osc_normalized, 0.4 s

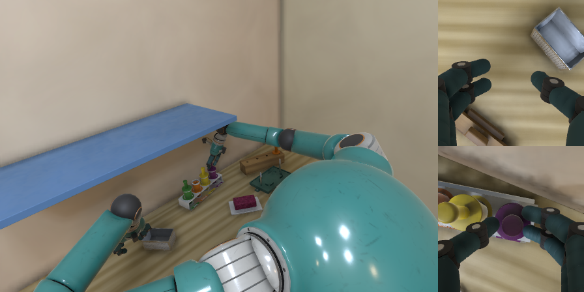R 717 -193 121, 37 17 -91, 44 -90 1, 24, tips 0 -21 145, 12 19 146, -12 20 146. L 489 309 164, 47 2 -88, -2 -100 -3, 43, tips 0 30 145, 12 -30 147, -12 -29 147. Base. Camera -146 385 745, 72 -53 -45, -64 -76 -12

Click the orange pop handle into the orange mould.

[-0.014, -0.057, 0.248, 0.008, -0.015, -0.028, 0.56, 0.000, 0.002, 0.007, 0.000, 0.002, 0.007, 0.000, 0.000, 0.000, 0.000, 0.000, 0.000, 0.000, 0.000, 0.000, 0.32, 0.000, 0.000, 0.000, 0.000, 0.000, 0.000, 0.000, 0.000, 0.000, 0.000, 0.000, 0.000]
